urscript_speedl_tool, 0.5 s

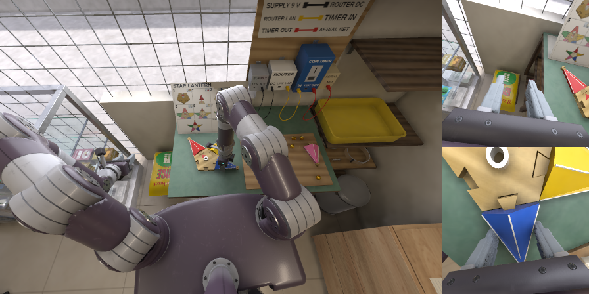R 21 863 396, 0 100 0, 28 0 96, 64. L -416 690 346, -5 62 78, 100 0 7, 40. Base. Camera 890, 0 86 50, 100 0 0

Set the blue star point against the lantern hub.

speedl(in_tool([0.000, 0.000, 0.018, 0.00, 0.00, 0.00]), a=5) # right
rq_move(86) # right
speedl(in_tool([0.000, 0.000, 0.000, 0.00, 0.00, 0.00]), a=5) # left
rq_move(147) # left
set_base([0.000, 0.000, 0.000])
